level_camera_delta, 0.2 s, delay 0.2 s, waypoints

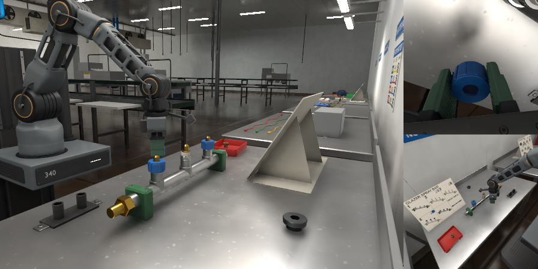R -129 218 820, 1 100 0, 15 -1 -99, 39. Camera 1178, 0 20 98, 100 -2 0

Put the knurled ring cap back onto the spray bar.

R505476497499447501490
